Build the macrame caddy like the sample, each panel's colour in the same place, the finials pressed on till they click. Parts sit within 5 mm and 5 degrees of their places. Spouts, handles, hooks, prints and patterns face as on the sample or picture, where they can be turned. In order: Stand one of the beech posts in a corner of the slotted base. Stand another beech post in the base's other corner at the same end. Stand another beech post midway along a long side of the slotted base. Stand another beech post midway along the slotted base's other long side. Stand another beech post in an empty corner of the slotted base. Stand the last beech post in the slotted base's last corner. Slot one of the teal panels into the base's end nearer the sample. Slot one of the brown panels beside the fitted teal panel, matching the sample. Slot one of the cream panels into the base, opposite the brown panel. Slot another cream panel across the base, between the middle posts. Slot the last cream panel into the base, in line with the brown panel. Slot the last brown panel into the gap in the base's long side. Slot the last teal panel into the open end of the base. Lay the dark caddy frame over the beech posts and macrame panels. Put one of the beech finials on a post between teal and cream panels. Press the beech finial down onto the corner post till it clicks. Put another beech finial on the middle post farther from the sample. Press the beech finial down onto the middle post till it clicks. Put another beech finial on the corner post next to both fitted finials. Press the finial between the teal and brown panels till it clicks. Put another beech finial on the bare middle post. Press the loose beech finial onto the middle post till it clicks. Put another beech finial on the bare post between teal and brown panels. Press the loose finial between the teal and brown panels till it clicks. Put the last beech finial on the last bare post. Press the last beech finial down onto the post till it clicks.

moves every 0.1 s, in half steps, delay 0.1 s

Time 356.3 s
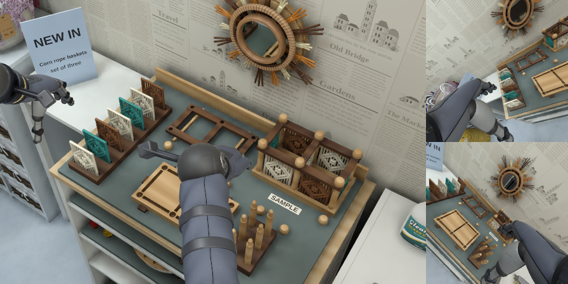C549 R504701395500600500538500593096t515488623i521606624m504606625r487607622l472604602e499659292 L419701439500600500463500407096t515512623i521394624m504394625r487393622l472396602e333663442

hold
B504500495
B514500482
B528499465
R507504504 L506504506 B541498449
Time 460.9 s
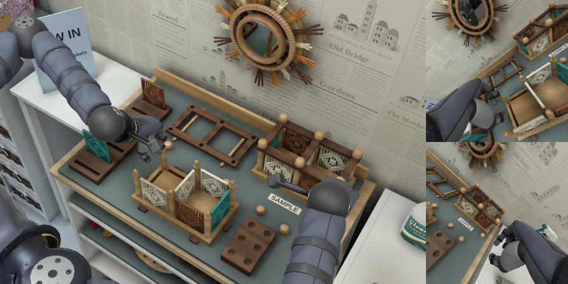C549 R560728398500600501547499588009t515530624i515564625m506544574r490540566l479539559e519688302 L467740451501600501447501415020t515471624i523436626m507436625r490460563l479461559e400684486

L494506607r500500502e428494528
L494504605500502500500e430498524
L492504605r500500501e438500518
L492506606500502500500
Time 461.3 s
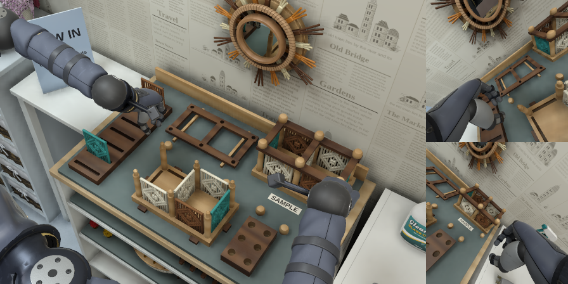C549 R560728398500600501547499588009t515530624i515564625m506544574r490540566l479539559e519687302 L465741474500600500446500416020t515471624i523436626m507436625r490460565l479461560e384683493

L492504606
L492504606
L494504607500502500500
L494504605
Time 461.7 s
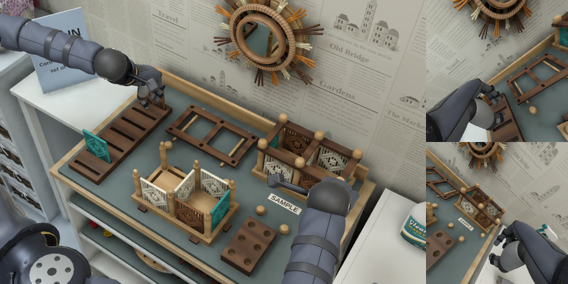C549 R560728398500600501547499588009t515530624i515564625m506544574r490540566l479539559e519687302 L463742496500600500445500416020t515471624i523436626m507436625r490460566l479461560e372684495

L493506603501502498500e478500504
L493510596
L493518582502502501500
L496524551
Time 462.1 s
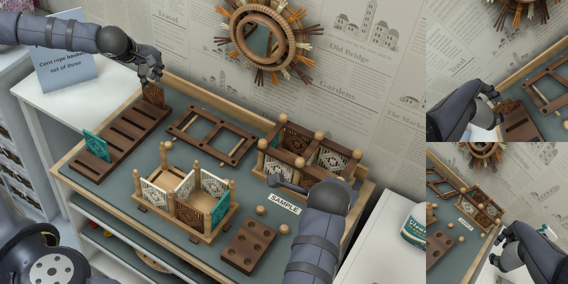C549 R560728398501600501547499588009t515530624i515564625m506544574r490540566l479539559e519687302 L462744518500600500444500417020t515471624i523436626m507436625r490460566l479461560e367685496

L499522523
L501514504
hold
hold
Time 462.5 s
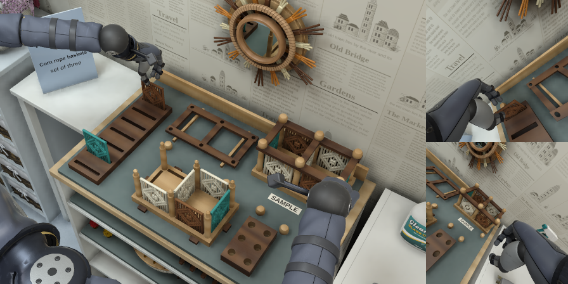C549 R560728398500600501547499588009t515530624i515564625m506544574r490540566l479539559e519687302 L461748523500600500443500418020t515471624i523436626m507436625r490460566l479461560e367687495

hold
hold
L500508500
L500516500499500497500
L500524500
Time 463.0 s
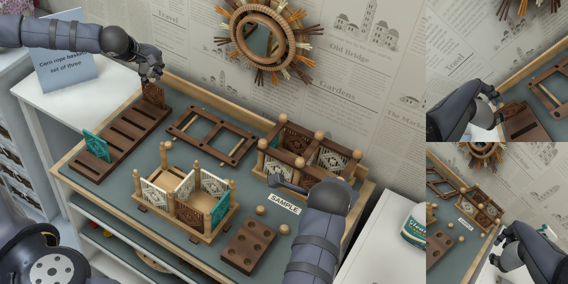C549 R560728398500600501547499588009t515530624i515564625m506544574r490540566l479539559e519687302 L461749522500600500444500417020t515471624i523436626m507436625r490460566l479461560e367688495

L500526500t500496500i500505500m499504500
L498522499t500495500i500506500m499505500
L500514500t500495500i500506500m500505500
Lt500495500i500507500m500505500
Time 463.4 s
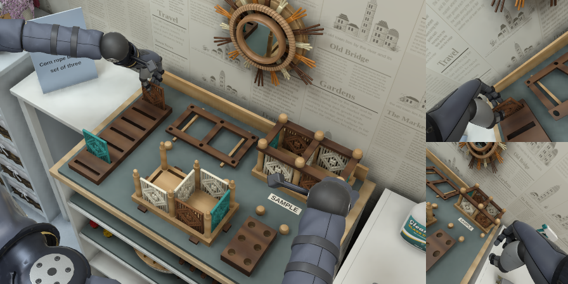C549 R560728398500600501547499588009t515530624i515564625m506544574r490540566l479539559e519687302 L461754522501600500443500418012t515467624i523440626m506440625r490460566l479461560e367690495

Lt500496500i500506500m500505500
Lt500496500i500507499m500505500
Lt499500500i500502499m500505500
Lt500495499i500504499m500501499
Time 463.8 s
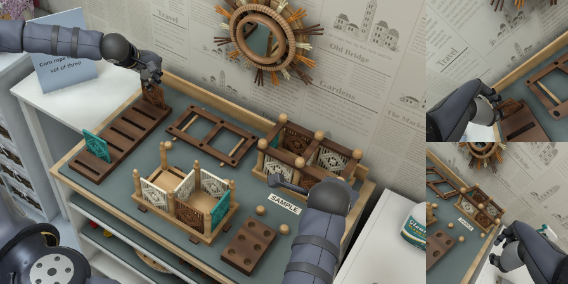C549 R560728398500600501547499588009t515530624i515564625m506544574r490540566l479539559e519687302 L461754522501600500444500417005t515465625i524446626m506445626r490460566l479461560e367690495

L498498499t501489496i499505498m500502498r500500498l500500498
L498490499t502484495i498507498m500504497r500500497l501500497
L501476498i498508497
L506462489m499506497r500500497l501499497
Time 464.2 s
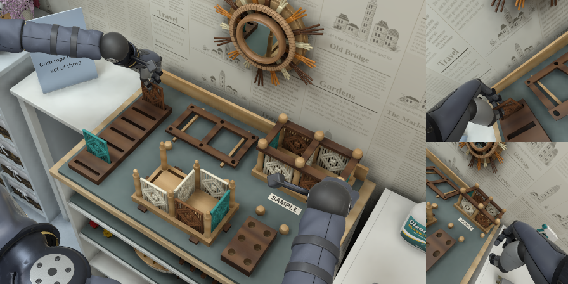C549 R560728398500600501547499588009t515530624i515564625m506544574r490540566l479539559e519687302 L461753522501600500444500417004t515464624i524445626m507445625r490460564l479461558e367690495

L510454474r500500497
L519464445l501500498e517482499
L530480419r500500497l500500498e530488497
L536492405502500501500e544490495
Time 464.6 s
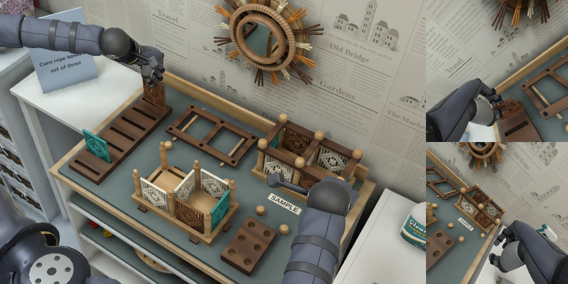C549 R560728398501600501547499588009t515530624i515564625m506544574r490540566l479539559e519687302 L464745514501600500444500417003t515464625i524446626m506445625r490460561l479460555e368687495

L538496401503500499500r500499497l500500498
L537496403
L535498402r500499498l500499498
L535498402500500500500
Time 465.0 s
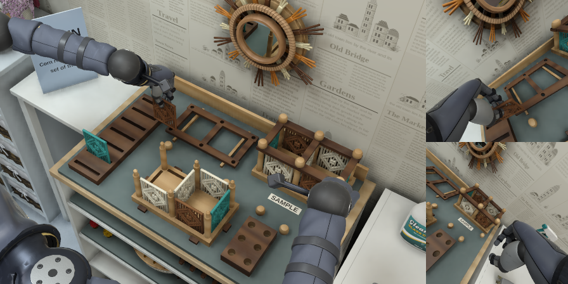C549 R560728398500600501547499588009t515530624i515564625m506544574r490540566l479539559e519687302 L473744494502600501444502417003t515464625i524446626m506445625r490459558l479460553e378686494

L535498402e565498479
L537498403r499499499l500499499e569498474
L536500405503500499500e570502470
L532506412e567508467
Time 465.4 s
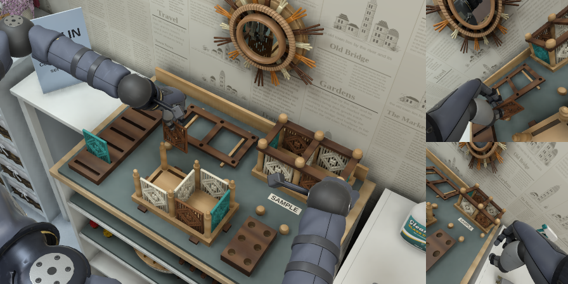C549 R560728398500600501547499588009t515530624i515564625m506544574r490540566l479539559e519686302 L481744473502600502444502417003t515464625i524446626m506445625r490458556l478459551e392686490

L525512426e556512469
L516518455e536512478
L507524479e516512490
L501514496
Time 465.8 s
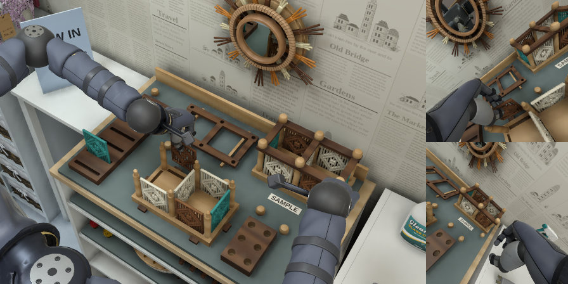C549 R560728398500600501547499588009t515530624i515564625m506544574r490540566l479539559e519686302 L486747460502600503444504417003t515464625i524446626m506445625r490458556l478458551e404689484

hold
hold
hold
hold
L498500499496494499500
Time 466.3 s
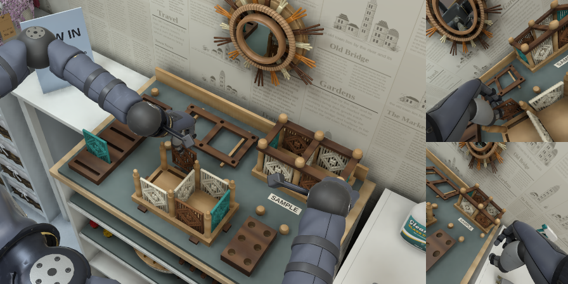C549 R560728398501600501547499588009t515530624i515564625m506544574r490540566l479539559e519687302 L486748460502600503444504417003t515464625i524446626m506445625r490458556l478458551e404689484

L497500497494490500500
L492502491496492501500
L490502486
L488500484
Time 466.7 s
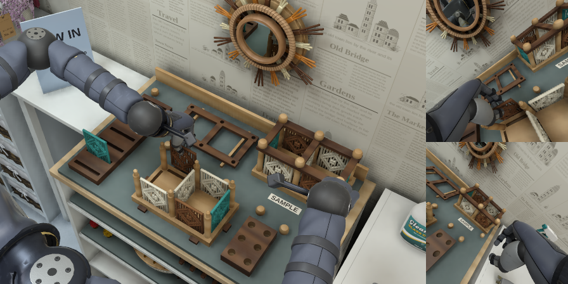C549 R560728398500600501547499588009t515530624i515564625m506544574r490540566l479539559e519687302 L485748459502600500448501415003t515464625i524446626m506445625r490458556l478458551e404690483

L490500484
L495504490
L497506497
L498508499
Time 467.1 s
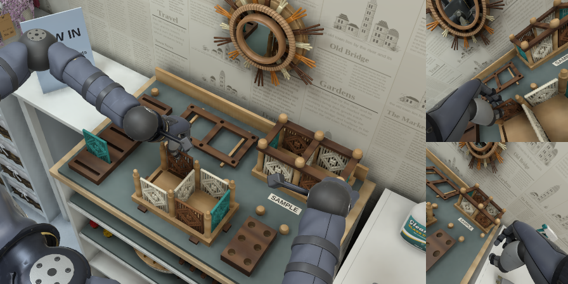C549 R560728398500600501547499588009t515530624i515564625m506544574r490540566l479539559e519687302 L483749456502600500448501415003t515464625i524446626m506445625r490458556l478458551e405691483

L500510500
L500512500
L500514500
L500516500
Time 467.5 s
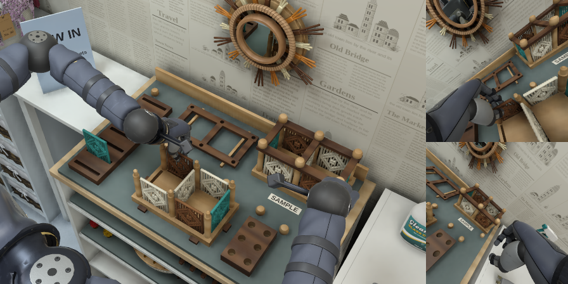C549 R560728398500600501547499588009t515530624i515564625m506544574r490540566l479539559e519687302 L483751456502600500448501415003t515464625i524446626m506445625r490458556l478458551e405692483

L500516500
Lt503486495i497509496r500499500
hold
hold
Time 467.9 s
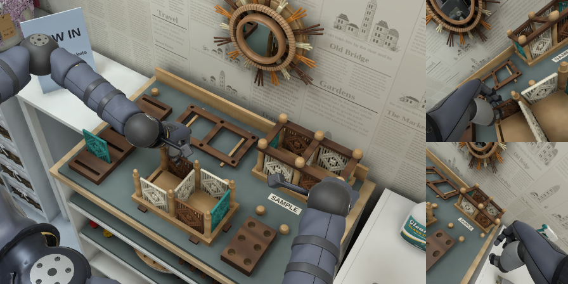C549 R560728398500600501547499588009t515530624i515564625m506544574r490540566l479539559e519687302 L483754456502600500448501415003t515464625i524446626m506445625r490458556l478458551e405694483

hold
hold
L498502499t501493498i499504499m500503499
Lt500500501i501500500m500501500
Lt500502500i500499500m500498500
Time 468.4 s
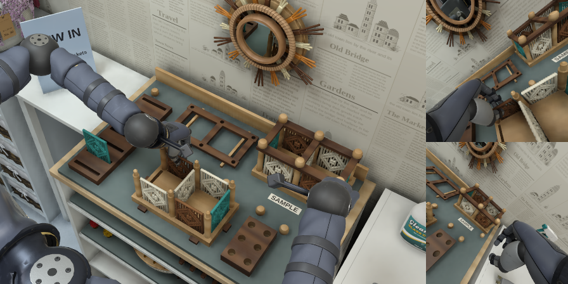C549 R560728398500600501547499588009t515530624i515564625m506544574r490540566l479539559e519687302 L483754456502600500448501415004t515464624i523445626m506445625r490457556l478458551e405694483

Lt500502500i500497500m500497500
Lt500503499i500496499m500496499
L499498502t500507500i500491500m500493500r500501502l500501501
L499488502t500504500i500492500r500501504l501502503
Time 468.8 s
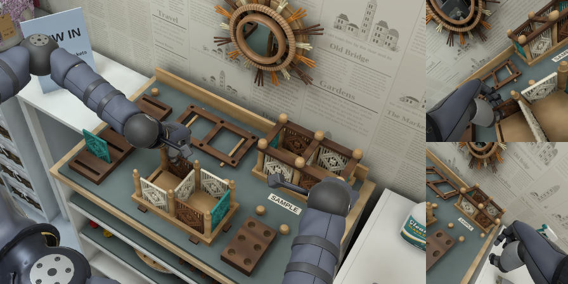C549 R560728398500600501547499588009t515530624i515564625m506544574r490540566l479539559e519687302 L483754456502600500448501415010t515467624i524442625m506441625r490457556l478459551e405694483

L500472500l501502505e502480501
L496452501r500501506l501501503e499468504
L484438503l500500502e486462512
L452446514500502500500r500501505l500500502
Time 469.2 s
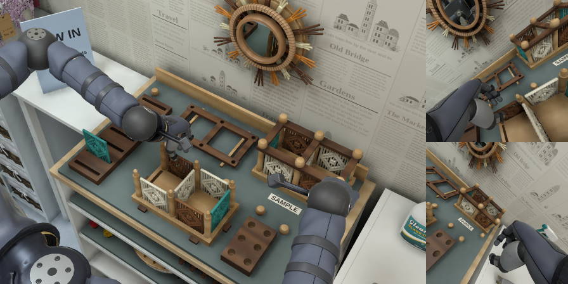C549 R560728398500600501547499588009t515530624i515564625m506544574r490540566l479539559e519687302 L482747456502600500448501415020t515471625i524435626m506436625r490459562l479461555e404690483

L420462527i500501500r500501503
L399486533499502502500r500500502
L394500536499504502500r500500501l501500502e399490540
L395506534
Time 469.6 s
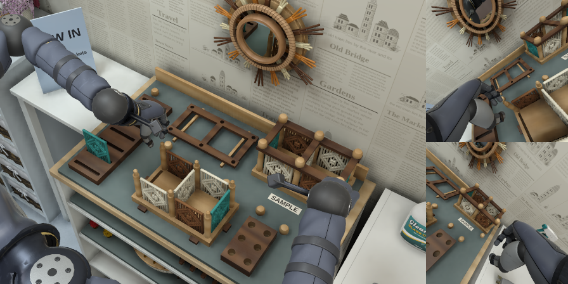C549 R560728398500600501547499588009t515530624i515564625m506544574r490540566l479539559e519687302 L468740460502600500447501415020t515471625i524436626m506436625r490460566l478461557e391686490

L395506534499502502500
L395508534499504504500l500500501
L397510535
L404514531501502503500e387498500
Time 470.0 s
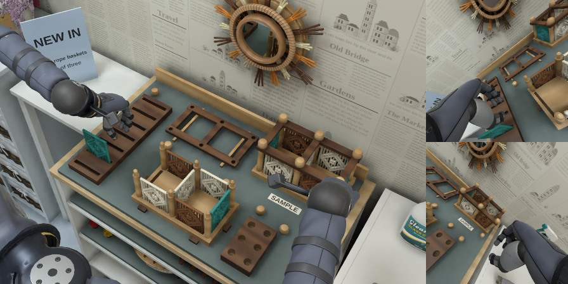C549 R560728398500600501547499588009t515530624i515564625m506544574r490540566l479539559e519687302 L443742468501600500444500417019t515471625i524436626m506436625r490460566l479461559e366686496

L416520526501502503500
L447524517
L475526507
L495516503
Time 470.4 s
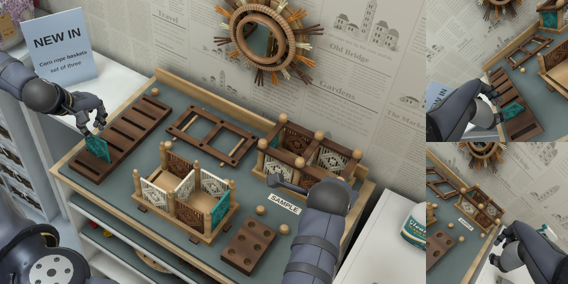C549 R560728398501600501547499588009t515530624i515564625m506544574r490540566l479539559e519687302 L428746473500600500443500418019t515471625i524436626m506436625r490460566l478461559e345687494

hold
hold
hold
hold
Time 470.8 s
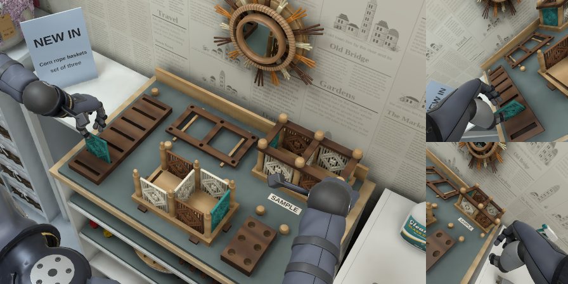C549 R560728398500600501547499588009t515530624i515564625m506544574r490540566l479539559e519687302 L428748473500600500443500418019t515471625i524436626m506436625r490460566l478461559e344688494

L499508502
L499518502
L500524500
L500526500t500495500i500505500m500504500
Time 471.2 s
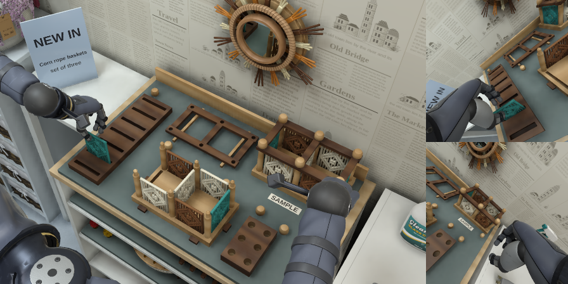C549 R560728398500600501547499588009t515530624i515564625m506544574r490540566l479539559e519687302 L428750473500600500444500417019t515471625i524436626m506436625r490460566l478461559e344689494

L498522499t500494500i500506500m500505500
L498514499t500494500i500506500m500505500
L500506500t500494500i500507500m500505500
Lt500495500i500506500m500505500
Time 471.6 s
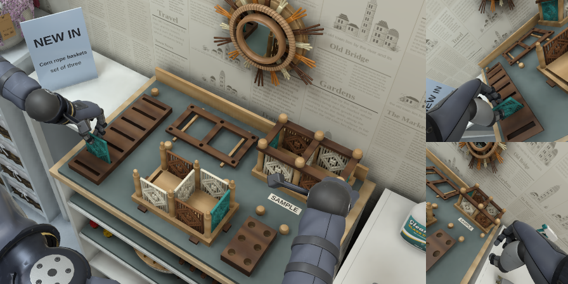C549 R560728398500600501547499588009t515530624i515564625m506544574r490540566l479539559e519687302 L427754473500600500444500417008t515465625i524442626m506441625r490460566l478461559e345691494

Lm500505500
Lt500497499m500501500
Lt501492497i499505498m500502498r500500499
L500498500t501486495i498507497m500504497r500500497l501500498
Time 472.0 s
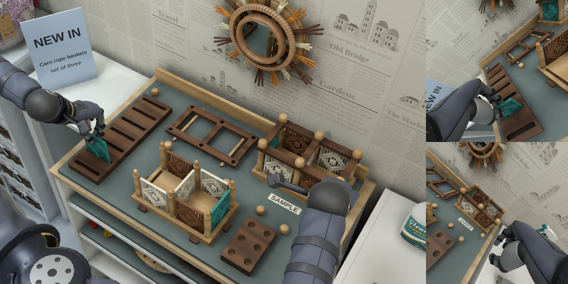C549 R560728398500600501547499588009t515530624i515564625m506544574r490540566l479539559e519687302 L427754473500600500444500417005t515465625i524445627m506444626r490460566l478461559e345691494

L500488500t502483495i498508497m500506497
L501474498500502500500t502485495r500500497l501499497
L503462497500506500500i498509497r500500497
L508456494500514500500l501500498e494472500
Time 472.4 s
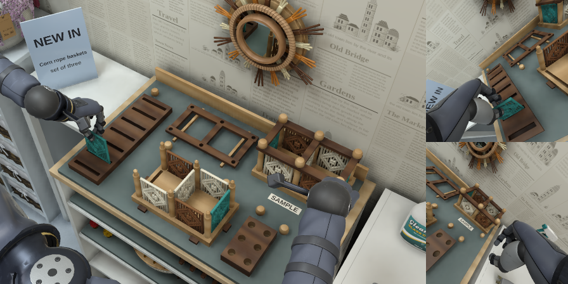C549 R560728398500600501547499588009t515530624i515564625m506544574r490540566l479539559e519687302 L428750473500600500443500418003t515463625i524445626m507444625r490460563l479460557e344690494

L518466491501524498500r500500497l500500498
L523482486501532498500
L526494485500536500500r500500497l500500498
L526498485500538500500
